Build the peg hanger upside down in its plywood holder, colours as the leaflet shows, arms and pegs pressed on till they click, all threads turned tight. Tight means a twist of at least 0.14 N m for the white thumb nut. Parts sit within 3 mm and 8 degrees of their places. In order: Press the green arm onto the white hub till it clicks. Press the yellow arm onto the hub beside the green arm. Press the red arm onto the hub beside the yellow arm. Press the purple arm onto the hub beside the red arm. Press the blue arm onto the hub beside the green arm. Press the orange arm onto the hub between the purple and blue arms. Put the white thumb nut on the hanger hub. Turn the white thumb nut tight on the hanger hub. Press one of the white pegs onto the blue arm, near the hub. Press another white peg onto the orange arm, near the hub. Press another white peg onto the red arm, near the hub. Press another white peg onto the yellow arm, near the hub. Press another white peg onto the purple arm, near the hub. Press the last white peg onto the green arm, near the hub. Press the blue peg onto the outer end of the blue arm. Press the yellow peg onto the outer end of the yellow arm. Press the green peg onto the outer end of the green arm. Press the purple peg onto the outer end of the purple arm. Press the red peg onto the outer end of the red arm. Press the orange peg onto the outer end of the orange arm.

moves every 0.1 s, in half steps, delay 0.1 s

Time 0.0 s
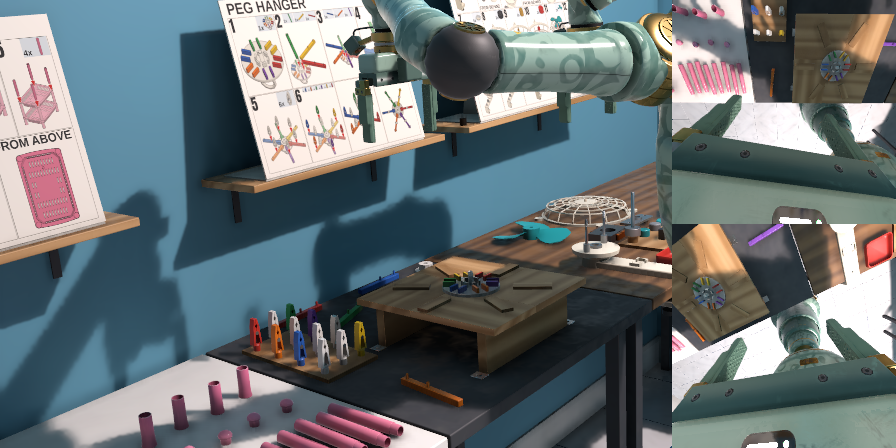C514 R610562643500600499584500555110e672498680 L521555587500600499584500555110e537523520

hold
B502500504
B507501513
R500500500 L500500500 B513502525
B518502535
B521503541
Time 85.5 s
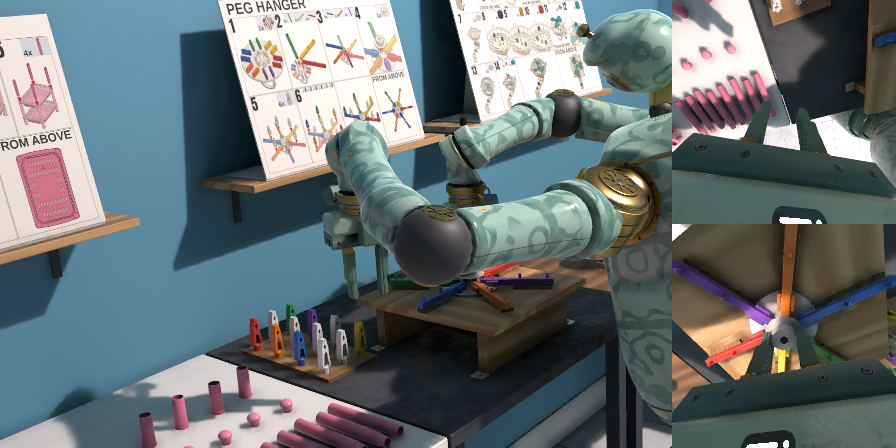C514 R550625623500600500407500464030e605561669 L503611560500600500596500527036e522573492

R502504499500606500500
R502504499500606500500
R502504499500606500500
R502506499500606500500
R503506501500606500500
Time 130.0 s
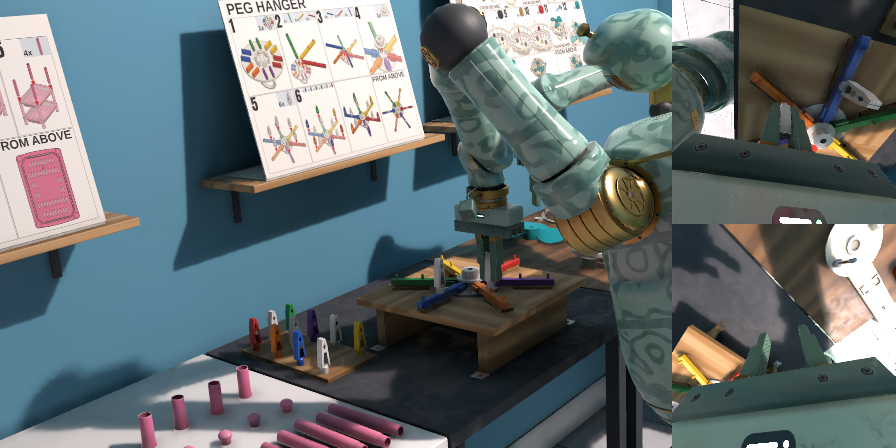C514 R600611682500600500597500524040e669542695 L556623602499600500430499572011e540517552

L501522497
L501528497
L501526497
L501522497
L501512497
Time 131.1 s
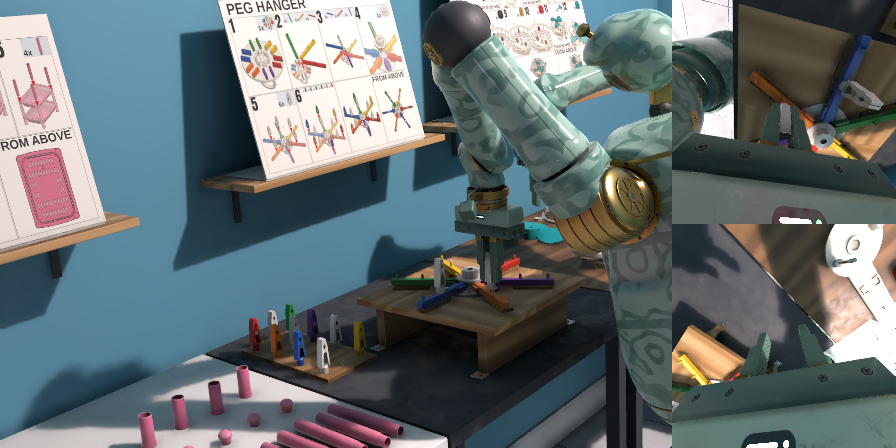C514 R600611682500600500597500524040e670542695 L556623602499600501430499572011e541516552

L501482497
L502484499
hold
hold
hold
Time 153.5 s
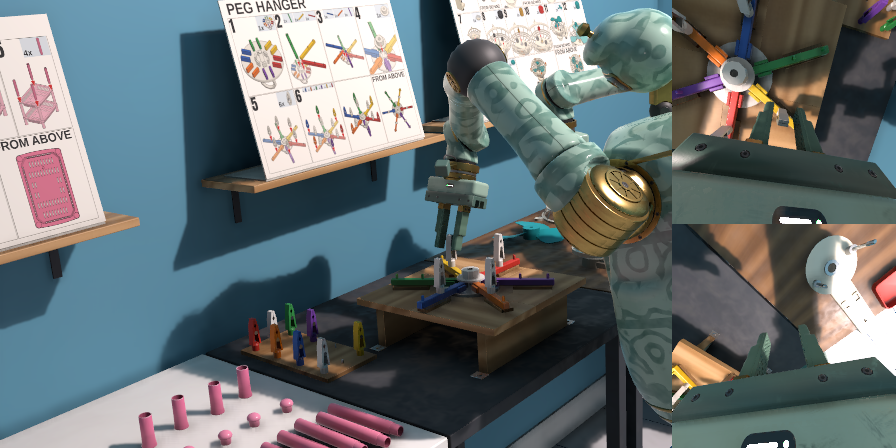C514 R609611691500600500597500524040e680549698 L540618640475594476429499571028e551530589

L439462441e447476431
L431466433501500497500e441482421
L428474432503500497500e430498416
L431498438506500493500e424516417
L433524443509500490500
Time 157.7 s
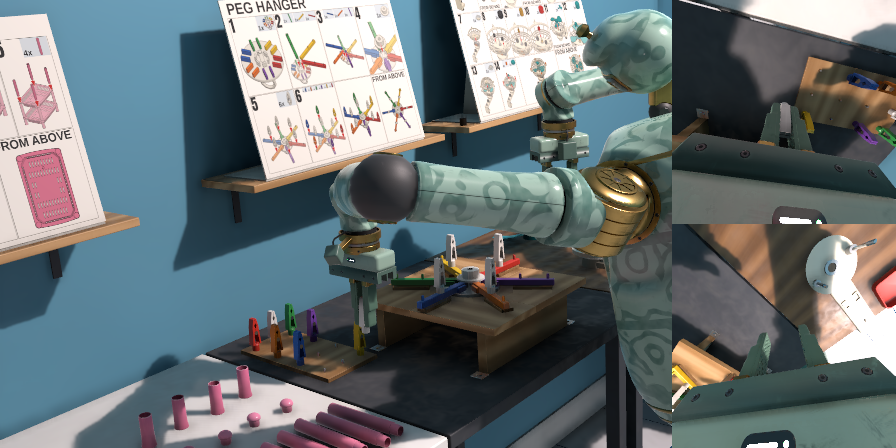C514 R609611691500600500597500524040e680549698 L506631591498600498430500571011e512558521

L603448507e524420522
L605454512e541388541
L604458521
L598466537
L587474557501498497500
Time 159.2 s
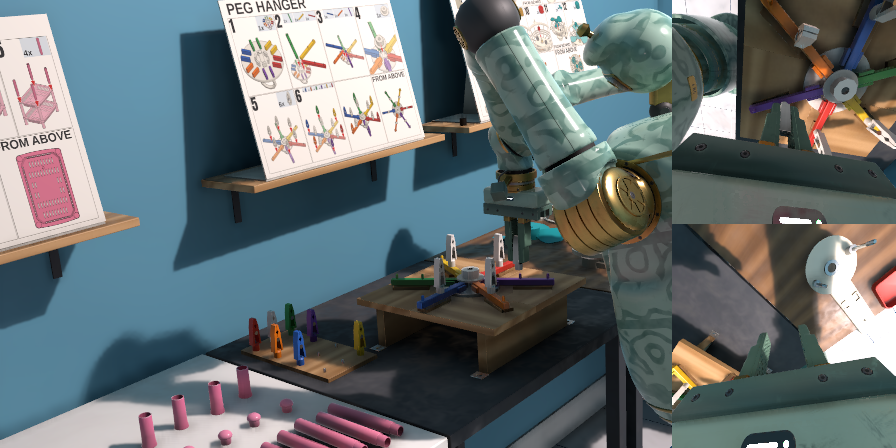C514 R609611691500600500597500524040e680549698 L571620617499600500430500571011e553514568

hold
L502506499502500499500
L502512499502502499500
L500514500
L500514500
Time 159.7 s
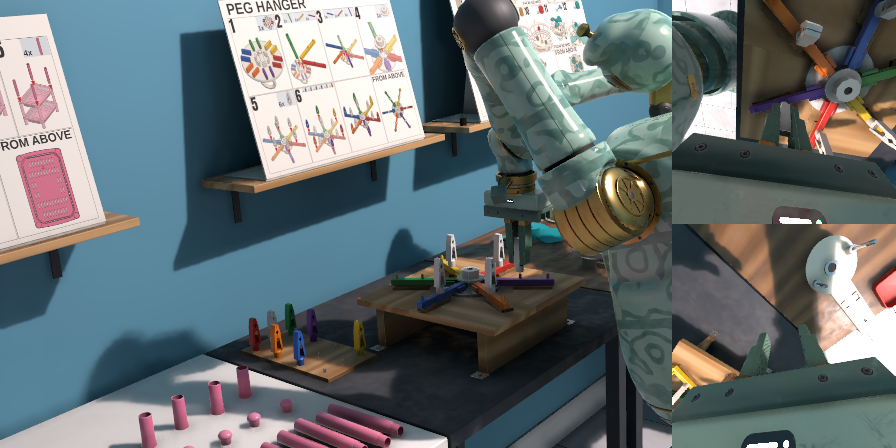C514 R609611691500600500597500524040e680549698 L571622617500600501430499572011e553514569

L502514499501500502500
L499518498
L500522500
L499524498
L499516498
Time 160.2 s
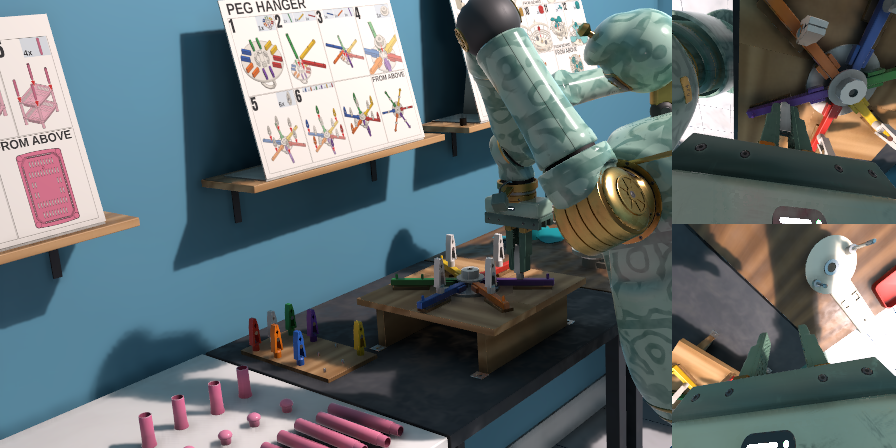C514 R609611691500600500597500524040e680549698 L571625617499600501430499572011e554515571

L499510498
L499502498
L499494498
L501492497
hold
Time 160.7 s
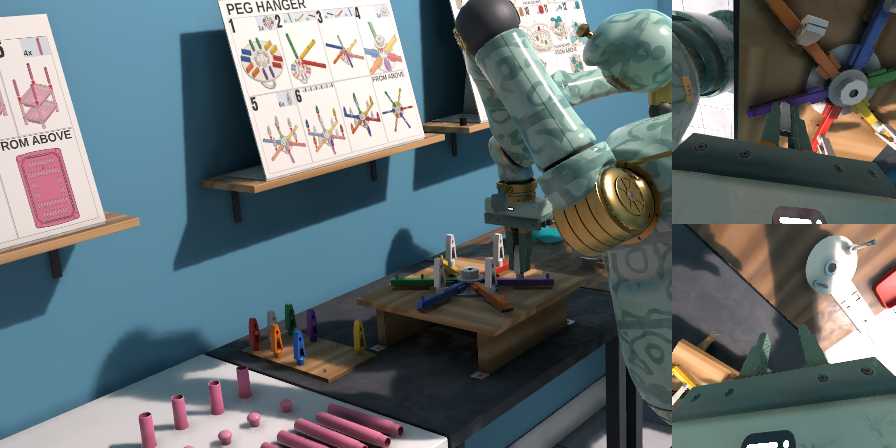C514 R609611691500600500597500524040e680549698 L571624617500600501430499572011e554514570

hold
L500498500
hold
L500504500
L500510500
hold
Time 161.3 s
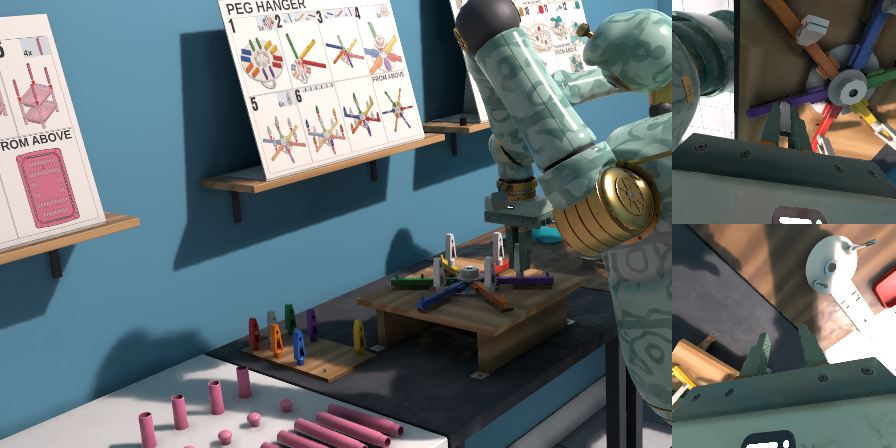C514 R609611691500600500597500524040e680549698 L571624617499600501430499572011e554515571

hold
hold
L499504498500500500517
hold
hold
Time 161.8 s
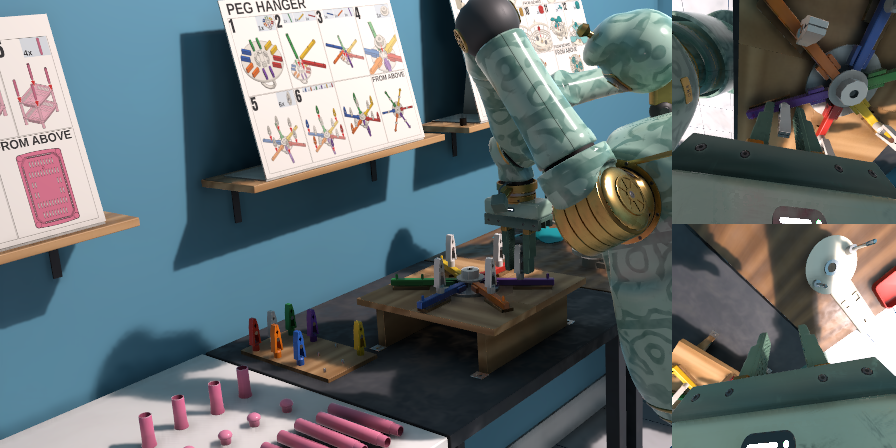C514 R609611691500600500597500524040e680549698 L571625617500600501430499572028e554515571

hold
L501490497
L498474496
L486462486
L470456474499502498500
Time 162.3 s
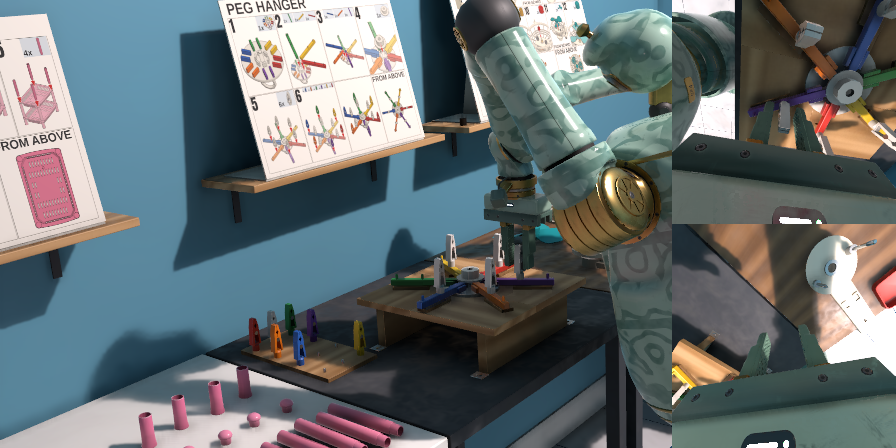C514 R609611691500600500597500524040e680549698 L570620616499600501430499572028e553513566

L453454461497502499500e449500426
L437450453496500500500e434512410
L423450452496500500500e428526406
L414456456496502500500e428540411
L406472472494512502500e428554437
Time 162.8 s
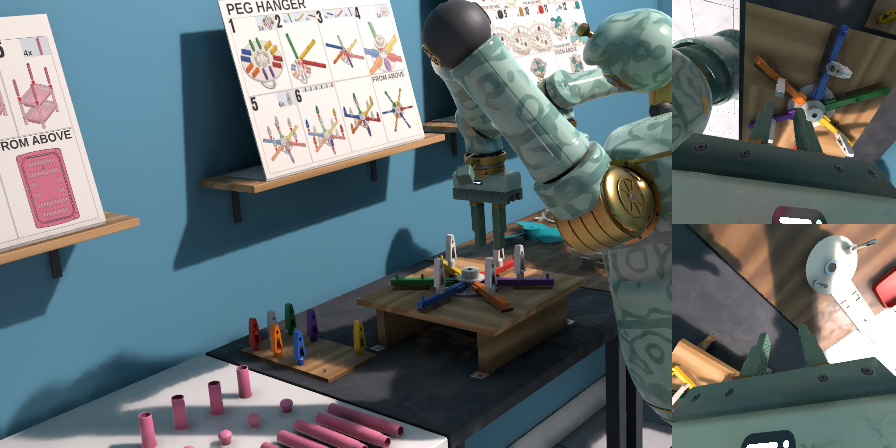C514 R609611691500600500597500524040e680549698 L552607604501600499431502572028e536518542

L397494493493528505500e425572471
L393514514493542509500e426582499
L394528527494552511500e442574518
L396534531495560513500
L397536528496562512500
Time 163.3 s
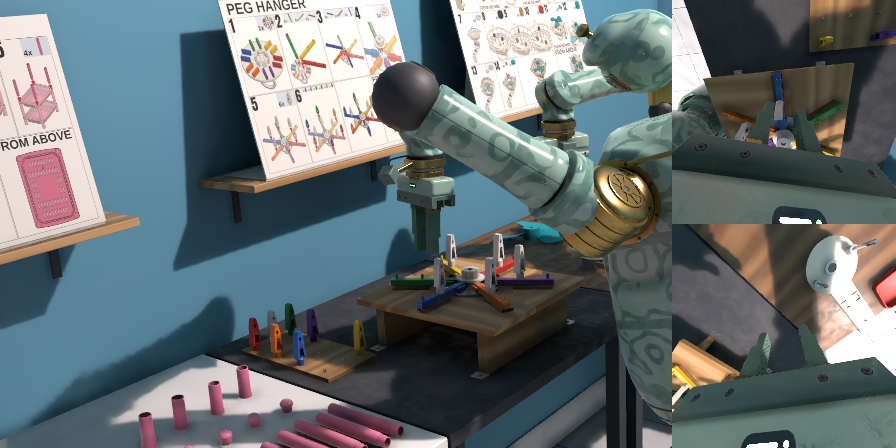C514 R609611691500600500597500524040e680550698 L524611607492600494466503594028e519537540

L395536524499562513500
L395536524502562514500
L394536527502562514500
L396540531504560516500
L399542534508560514500
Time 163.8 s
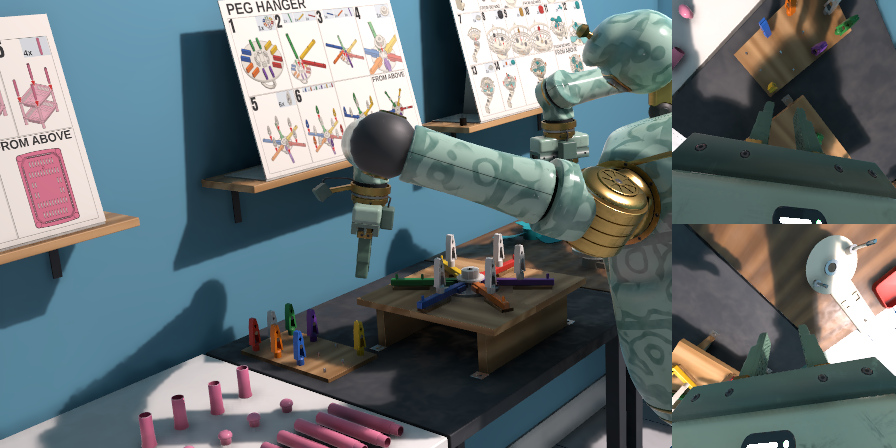C514 R609611691500600500597500524040e680549698 L496622614480598503523502597028e511554541

L402542535508562514500
L400542535510560513500
L402542535512554512500
L410536529511542511500
L429528523508526508500e497532525
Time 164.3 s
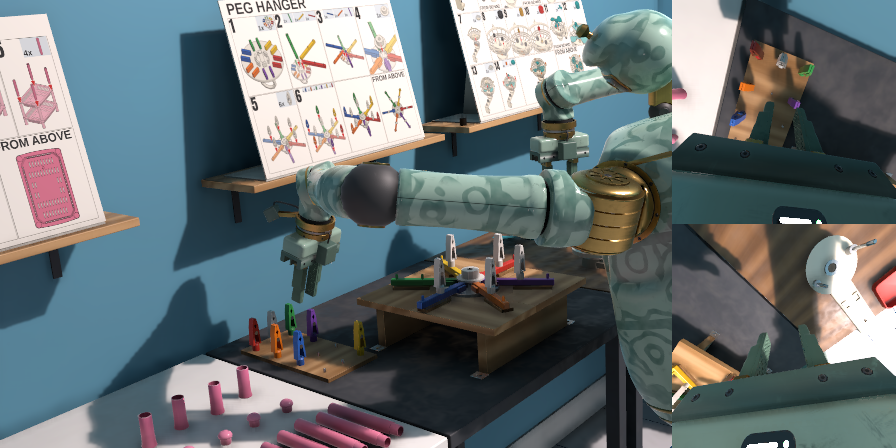C514 R609611691500600500597500524040e680549698 L469633623477595522567500574028e507570543

L454518515
L481508506
hold
hold
hold
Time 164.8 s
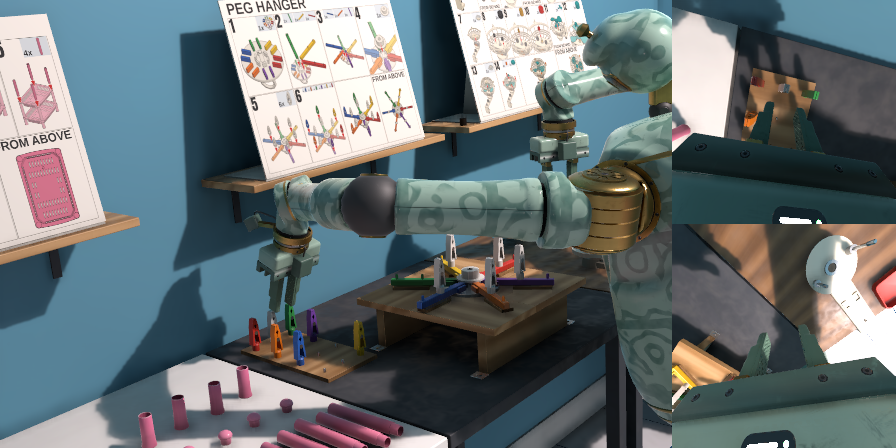C514 R609611691500600500597500524040e680549698 L464635625476594524571500571028e507572546

L489504509
L479514517
L481536517501502502500
L486554512
L489560511
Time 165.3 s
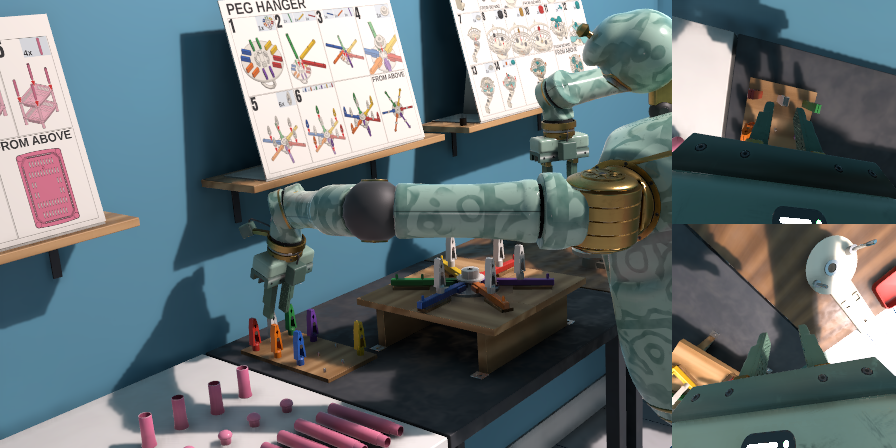C514 R609611691500600500597500524040e680549698 L459643628476594524571500570028e508577552

L491554510501500502500
L495540509
L495526504502500504500
hold
L500502500
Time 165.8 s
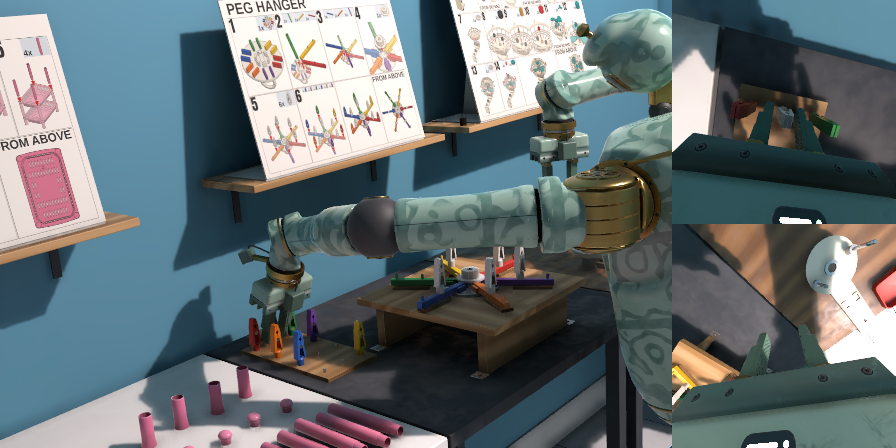C514 R609611691500600500597500524040e680549698 L458653630474593525572501570028e509583556

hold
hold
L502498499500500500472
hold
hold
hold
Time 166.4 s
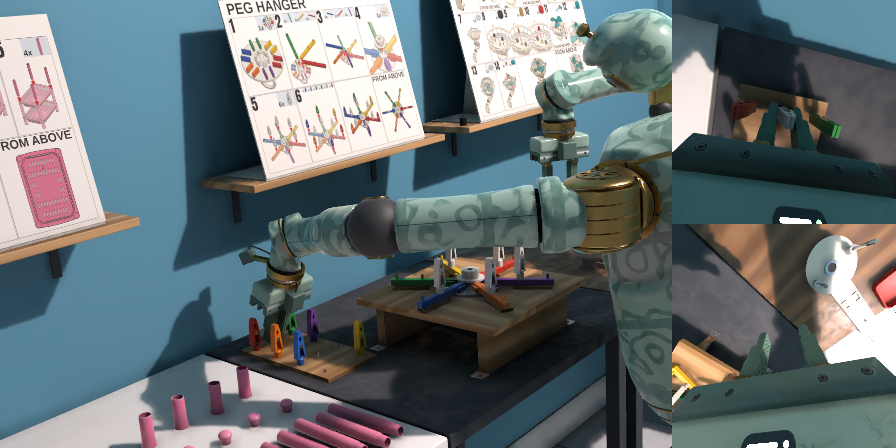C514 R609611691500600500597500524040e680549698 L458652630474593525572501570018e509583556

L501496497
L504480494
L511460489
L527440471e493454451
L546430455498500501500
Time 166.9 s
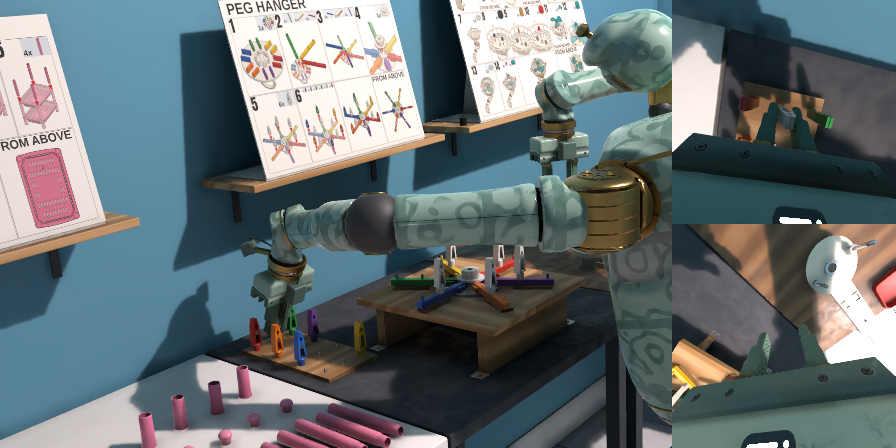C514 R609611691500600500597500524040e680549698 L461645627474593525571501570019e507577550

L567430457
L582438472
L595452495
L604464511
L608468514498502496500
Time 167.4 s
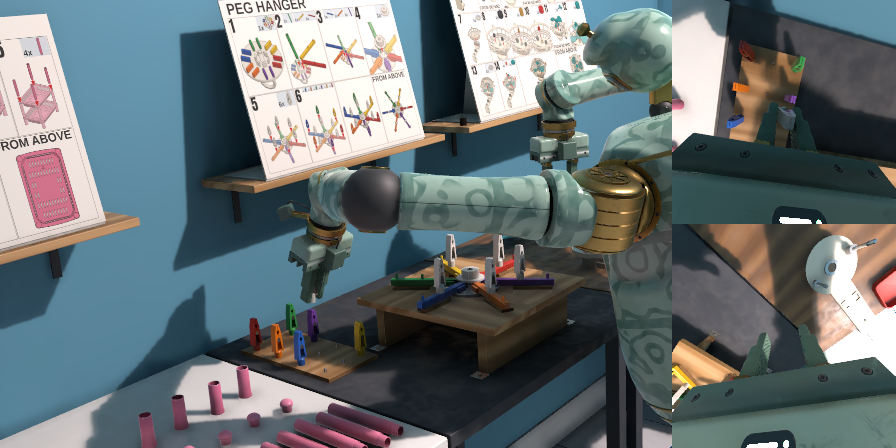C514 R609611691500600500597500524040e680549698 L483630623473593525571502570018e508566538

L609468513e507462512
L611470512
L612474514
L613476516
L608482515
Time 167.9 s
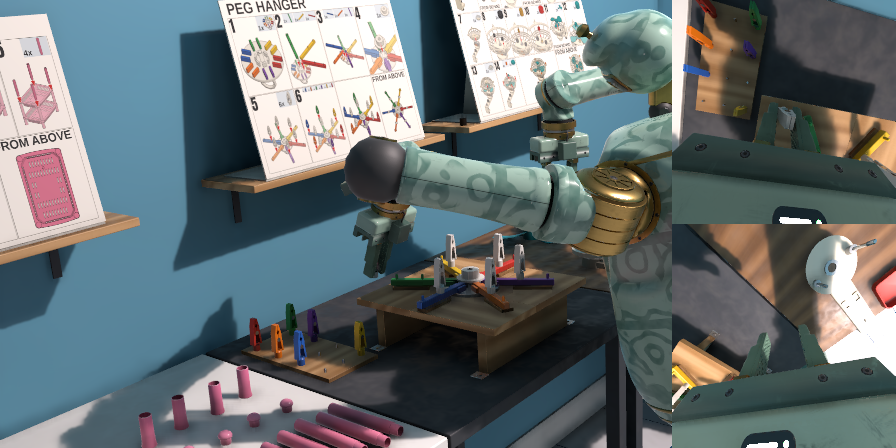C514 R609611691500600500597500524040e680549698 L513622627475593525572501570018e510556543

L592492513
L570502512
L540504507
hold
hold
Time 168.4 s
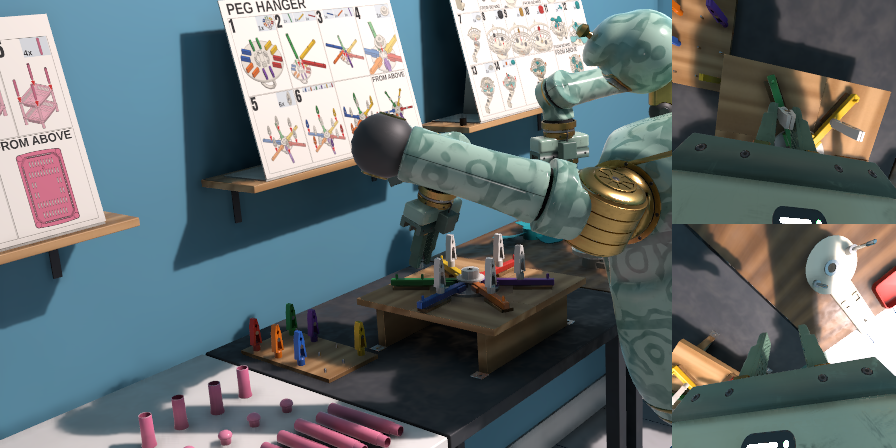C514 R609611691500600500597500524040e680549698 L528622629476594525572500570018e513552551

hold
L506502498504500498500
L507506495507500497500
L503508497
L501508497
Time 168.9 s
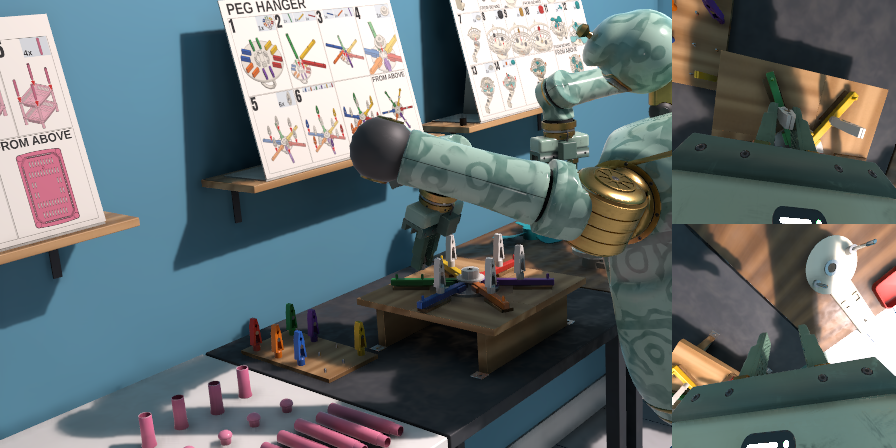C514 R609611691500600500597500524040e680549698 L529623629477593528572497570018e512553549

L502510499
L502512499
L500514500
L500516500
L500520500
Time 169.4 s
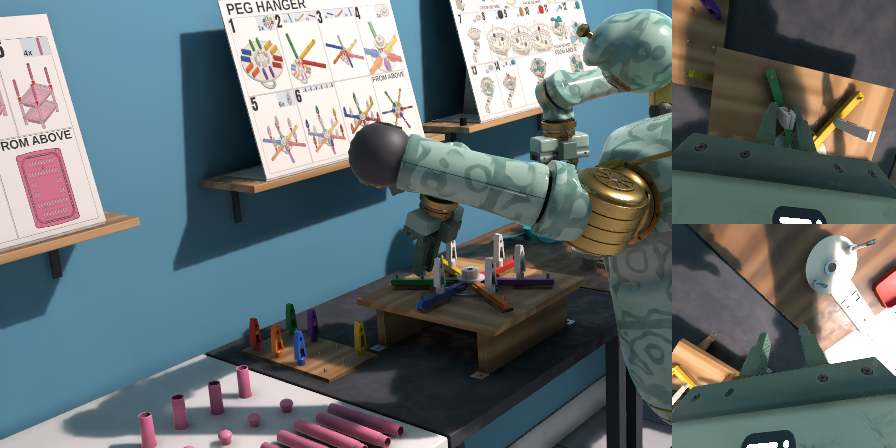C514 R609611691500600500597500524040e680549698 L529626629477593528572497569018e511555550

L500524500
L499518498
L499506498
L499498498
L502488499
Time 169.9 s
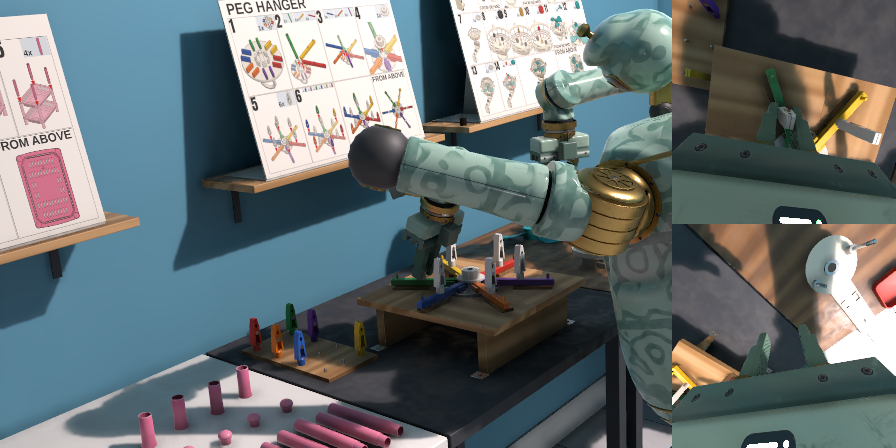C514 R609611691500600500597500524040e680549698 L529627629477593528572497569018e511556550

L502488499
hold
hold
hold
L500504500
L500508500
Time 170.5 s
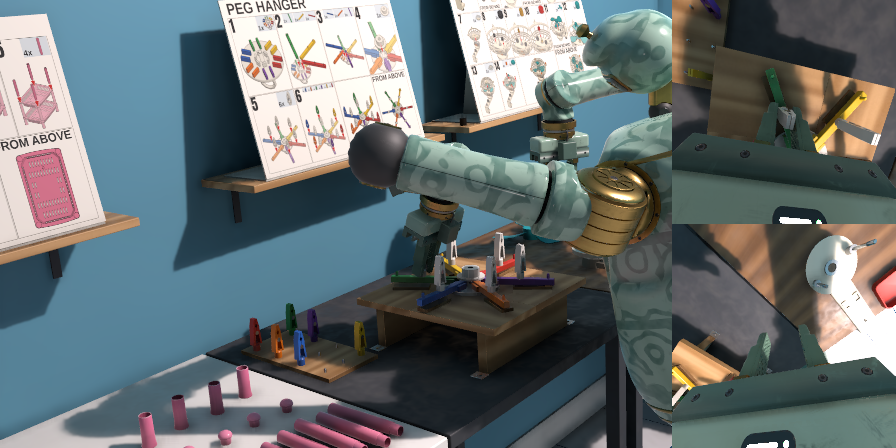C514 R609611691500600500597500524040e680549698 L529626629477593528572497569018e511555550

L500506500
hold
hold
L499500498500500500510
hold
hold
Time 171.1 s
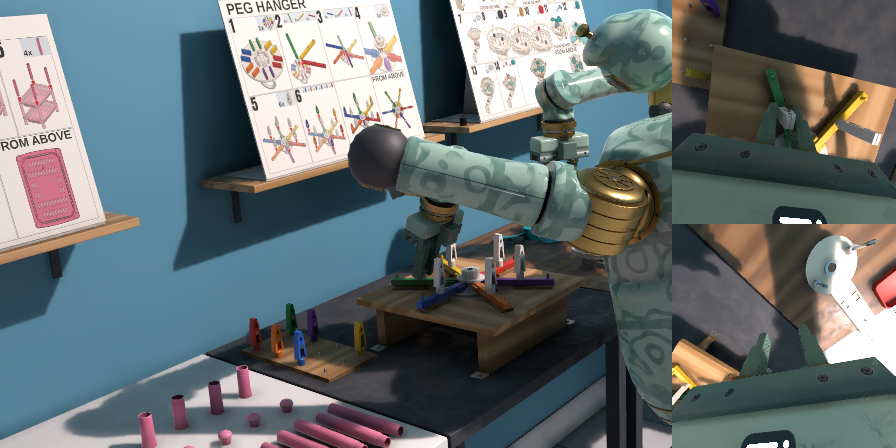C514 R609611691500600500597500524040e680549698 L529627629477593528572497569028e511556550

hold
L504490498
L505474496
L510462487500502500500
L520460474500504500500
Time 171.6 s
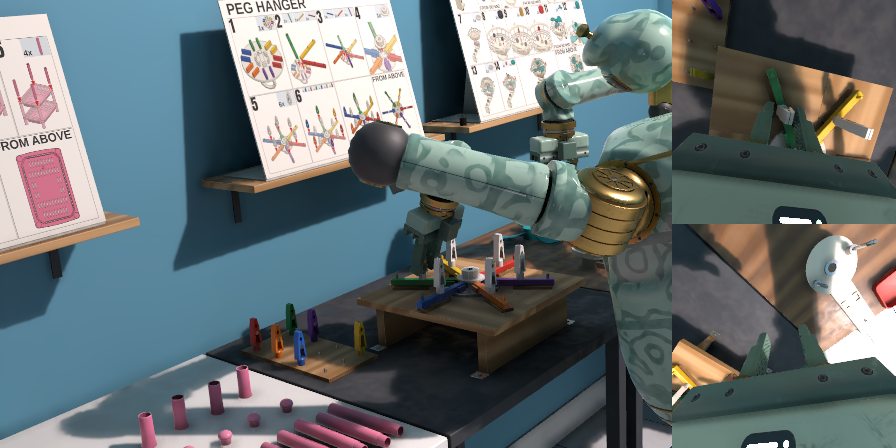C514 R609611691500600500597500524040e680549698 L530622627477593528572497569028e512553548

L523460462499506498500
L519460453497508499500
L494470455497498499500
L456490467497482499500
L424510480497462497500
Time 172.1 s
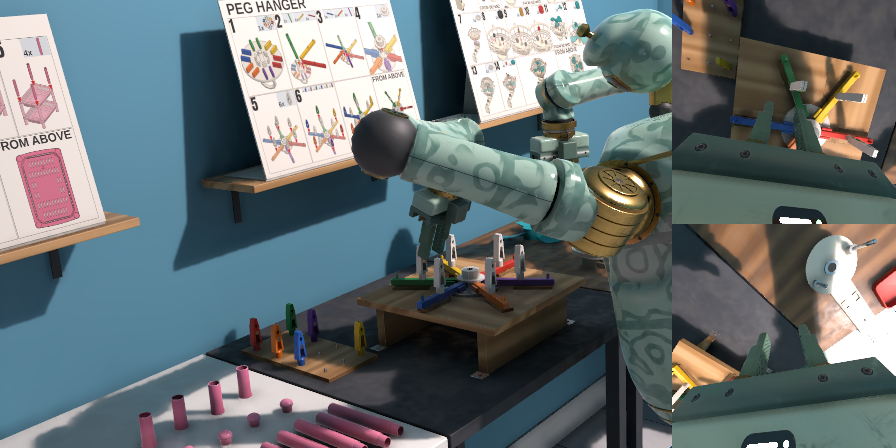C514 R609611691500600500597500524040e680549698 L529614617478594527571497571028e512550537

L408522487494444496500
L407528485494434496500
L412532476495426493500
L416532470497420493500
L420532469499420492500
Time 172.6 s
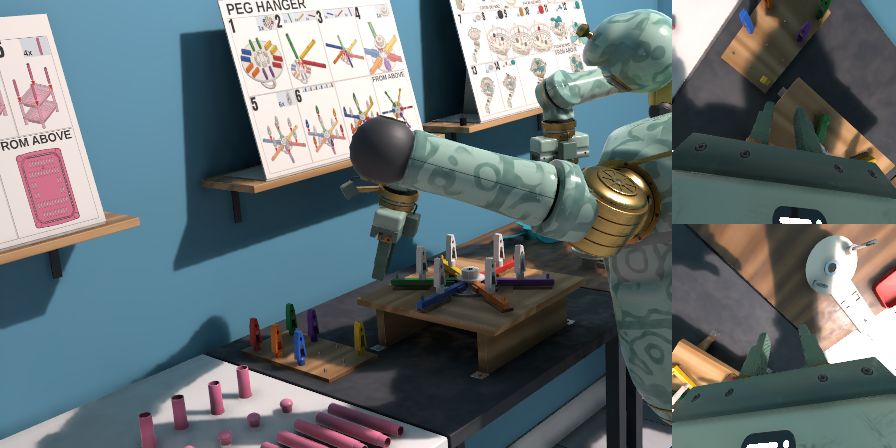C514 R609611691500600500597500524040e680549698 L505622611473596506515498599028e512552538

L420532470499420492500
L419532473499422492500e492522516
L418532476501424491500e492528516
L418534476503426492500e492528518
L424532478504438494500
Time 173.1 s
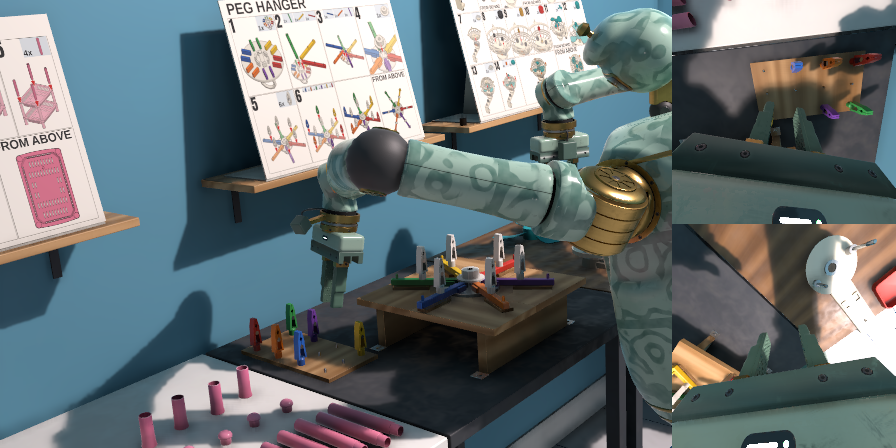C514 R609611691500600500597500524040e680549698 L482632604484598489444500583028e510557542

L436526481503462497500
L458518487502482499500
hold
L497500499
hold
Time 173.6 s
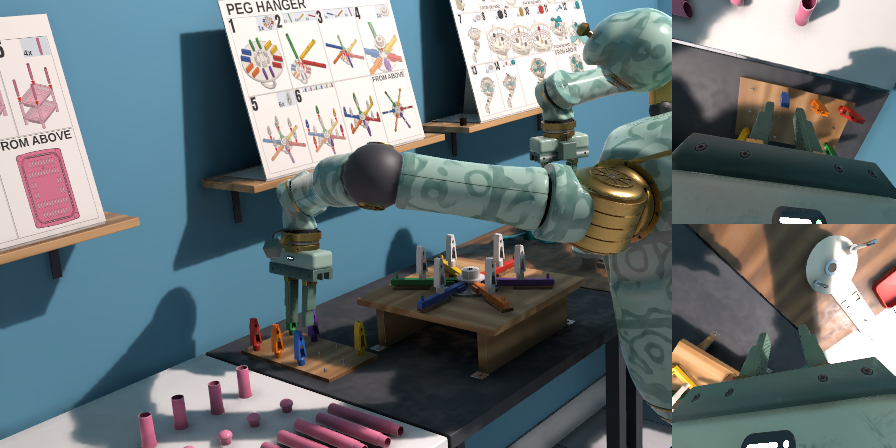C514 R609611691500600500597500524040e680549698 L472636601488599488430500571028e509561544

hold
L500522500498500501500
L497544499
L497556497499498503500
L497554497499498503500
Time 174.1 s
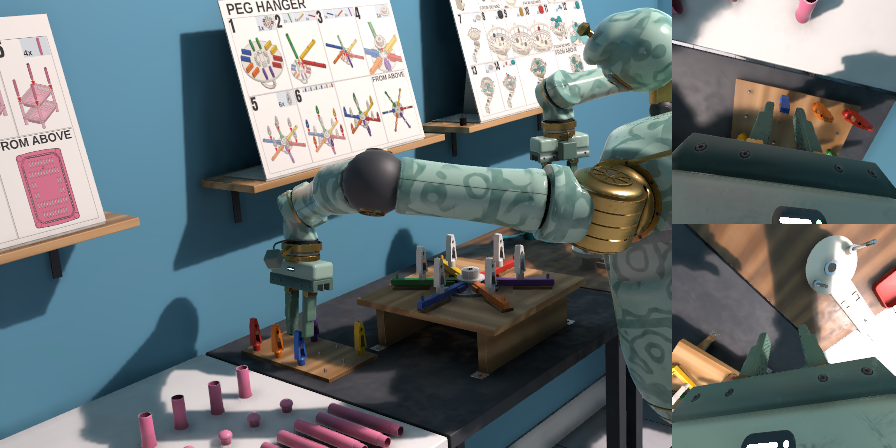C514 R609611691500600500597500524040e680549698 L472644601487598487429500571028e508565546

L499542498499500503500
L499526498499500503500
hold
L502502499
hold
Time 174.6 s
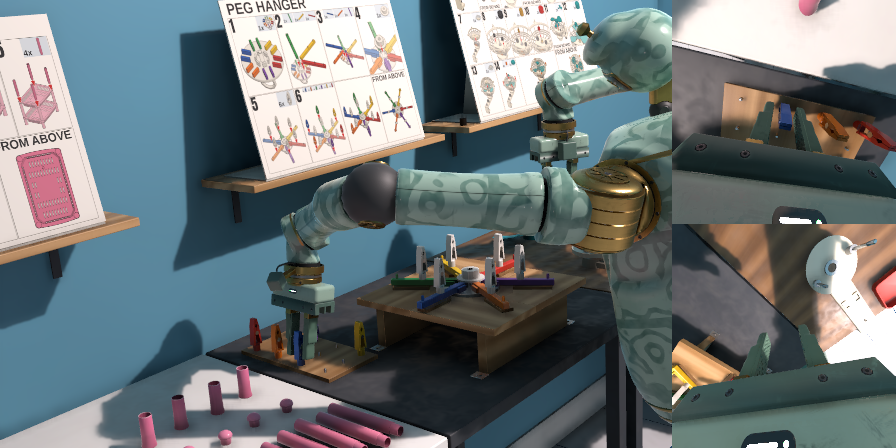C514 R609611691500600500597500524040e680549698 L471651600486598486429500571028e508568547

hold
L500498500500500500472
hold
hold
hold
L502496499
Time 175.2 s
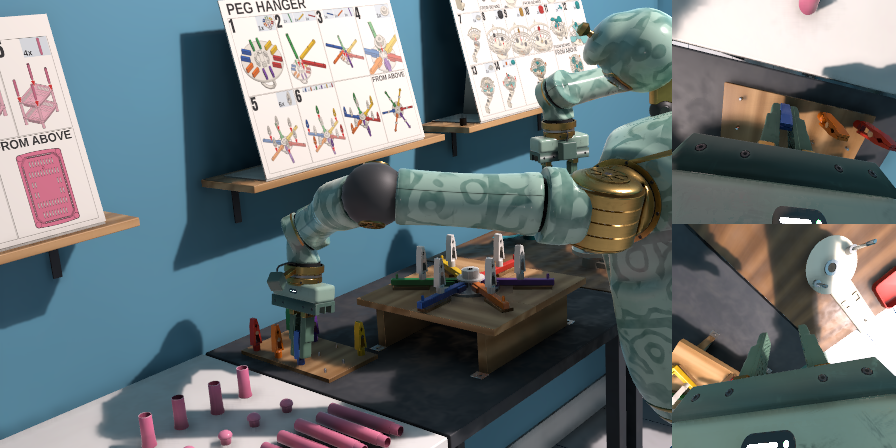C514 R609611691500600500597500524040e680549698 L471650601486598486429500571011e508569547

L504482498
L512468497
L538458497
L563452495
L579448493500502500500
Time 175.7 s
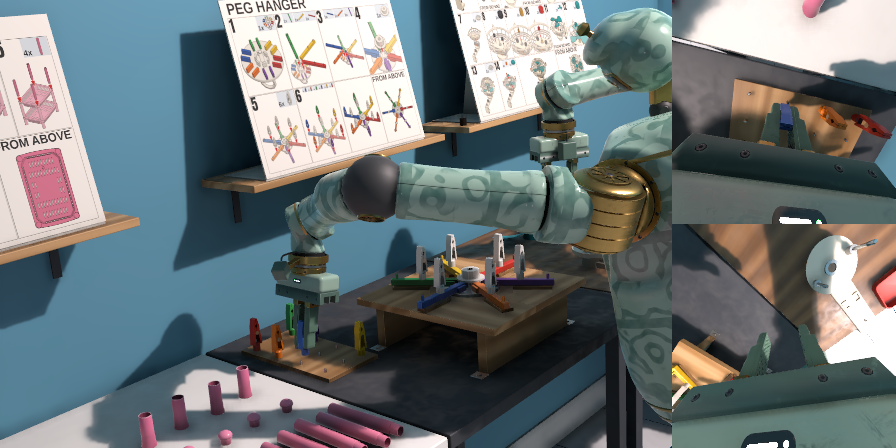C514 R609611691500600500597500524040e680549698 L477643600486598486429499571011e509562543

L586448494
L589450495
L591450494e515454489
L591450494501502497500e520448490
L592452496
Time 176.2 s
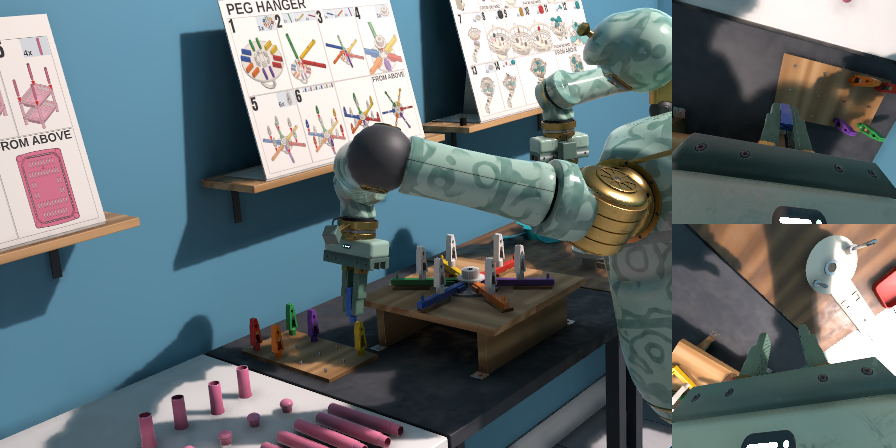C514 R609611691500600500597500524040e680549698 L501630599485598487430499571011e512550537

L594454497
L592458498498500496500
L579472497
L559490497
L533498497
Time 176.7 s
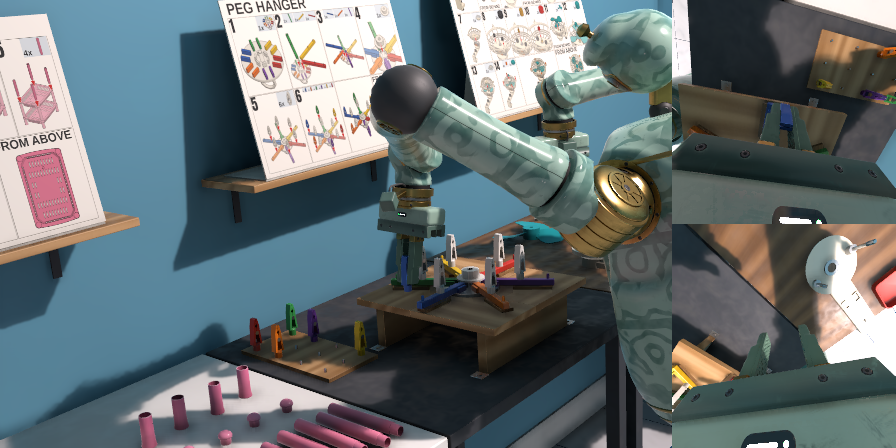C514 R609611691500600500597500524040e680549698 L522620599487598488430499572011e521533541

hold
hold
hold
L499506498
L501512497499502503500
